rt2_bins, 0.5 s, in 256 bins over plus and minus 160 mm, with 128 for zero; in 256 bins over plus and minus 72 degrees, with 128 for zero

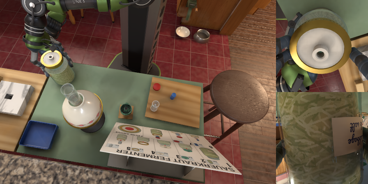R 439 -176 841, 49 80 -34, -85 52 1, 100, tips 0 -58 145, 12 59 147, -12 59 147. L 442 -175 930, 0 0 -100, 99 -11 0, 83, tips 0 49 145, 12 -52 146, -12 -51 146. Base. Camera 661 332 1534, -39 -14 -91, -46 89 6

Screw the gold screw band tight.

0 128 128 128 128 128 128 82 128 128 128 128 128 128 128 128 128 128 128 143 128 128 128 53 128 136 128 128 123 128 128 123 128 128 128 128
